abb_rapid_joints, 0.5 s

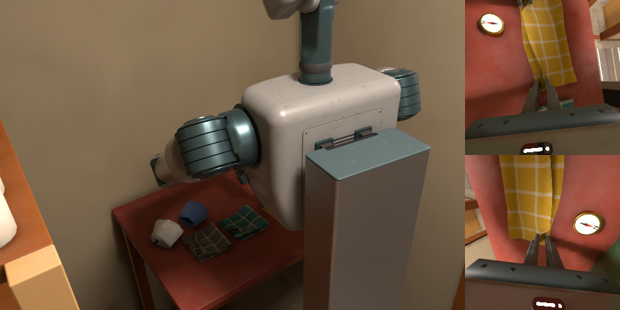R joints 72 31 -113 74 -98 81 -52, 563 -338 26, -29 -32 -90, 93 12 -34, 16. L joints 56 5 -86 66 -95 69 -24, 519 -120 25, -32 -33 -89, -92 -12 37, 16. Torso joints 874. Base. Camera -601 459 980, 80 -33 -50, -41 -91 -7
T_ROB_R: MoveAbsJ [71.9,31.5,-113.1,74.4,-97.9,80.6,-51.7], vmax, fine, tool0;
T_ROB_R: g_MoveTo 16.1;
T_ROB_L: MoveAbsJ [55.9,4.9,-86.4,66.0,-94.7,69.5,-23.7], vmax, fine, tool0;
T_ROB_L: g_MoveTo 16.1;
Set_torso [874.1];
Set_base [0.0,0.0,0.0];

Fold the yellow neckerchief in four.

T_ROB_R: MoveAbsJ [74.7,35.0,-113.7,82.9,-103.4,77.0,-44.3], vmax, fine, tool0;
T_ROB_R: g_MoveTo 23.5;
T_ROB_L: MoveAbsJ [58.1,7.1,-88.8,74.4,-102.5,66.7,-14.9], vmax, fine, tool0;
T_ROB_L: g_MoveTo 23.4;
Set_torso [875.2];
Set_base [0.0,0.2,0.0];
